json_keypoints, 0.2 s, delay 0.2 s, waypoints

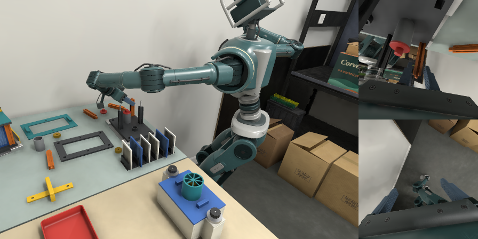R 102 -469 217, 0 0 -100, -98 -17 0, 110. L 479 265 98, -37 -67 -64, 88 -48 0, 30. Base. Camera -96 1148 613, 29 -82 -49, -91 -39 11
{"right": {"points": [101.4, -468.7, 336.8, 165.5, -457.6, 216.8, 37.6, -480.4, 216.7]}, "left": {"points": [523.8, 346.2, 174.2, 500.9, 253.3, 97.6, 457.1, 277.4, 97.7]}, "base": [0.0, 0.0, 0.000]}

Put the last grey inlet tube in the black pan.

{"right": {"points": [101.3, -468.6, 336.7, 165.5, -457.6, 216.7, 37.5, -480.3, 216.6]}, "left": {"points": [523.6, 345.5, 182.0, 500.8, 253.0, 104.7, 457.1, 277.4, 104.7]}}
